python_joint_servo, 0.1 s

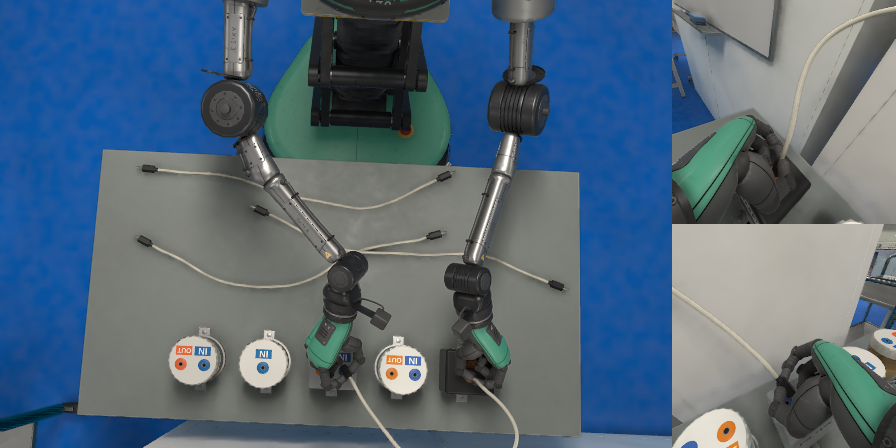R joints 76 8 -80 52 19 -55 121, 745 -22 134, 50 39 -77, 69 -72 8, 2, tips 22 34 106, 21 57 109, 6 45 62, -10 44 56, -22 42 51. L joints 49 12 -29 61 -13 -55 111, 750 209 105, 67 -30 -68, -41 -91 0, 0, tips 19 -39 103, 19 -55 105, 6 -45 63, -10 -43 56, -22 -42 51. Torso joints 282. Base. Camera 677 -68 1474, -15 1 -99, -5 100 2
right.servo_j([1.323, 0.141, -1.402, 0.902, 0.333, -0.956, 2.115])
right.gripper.move(0.002)
right.move_thumb(0.022, 0.034, 0.106)
right.move_index(0.021, 0.057, 0.109)
right.move_middle(0.006, 0.045, 0.062)
right.move_ring(-0.010, 0.044, 0.056)
right.move_little(-0.022, 0.042, 0.051)
left.servo_j([0.847, 0.204, -0.499, 1.061, -0.234, -0.957, 1.944])
left.gripper.move(0.000)
left.move_thumb(0.019, -0.039, 0.103)
left.move_index(0.019, -0.055, 0.105)
left.move_middle(0.006, -0.045, 0.063)
left.move_ring(-0.010, -0.043, 0.056)
left.move_little(-0.022, -0.042, 0.051)
torso.move(0.282)
base.move(0.000, 0.000, 0.000)

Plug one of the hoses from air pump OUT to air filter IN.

right.servo_j([1.324, 0.128, -1.401, 0.878, 0.338, -0.946, 2.108])
right.gripper.move(0.000)
right.move_thumb(0.023, 0.046, 0.100)
right.move_index(0.021, 0.045, 0.102)
right.move_middle(0.006, 0.045, 0.063)
left.servo_j([0.849, 0.195, -0.504, 1.018, -0.240, -0.938, 1.955])
left.move_thumb(0.021, -0.058, 0.092)
left.move_index(0.023, -0.036, 0.093)
left.move_ring(-0.011, -0.043, 0.055)
left.move_little(-0.022, -0.041, 0.051)
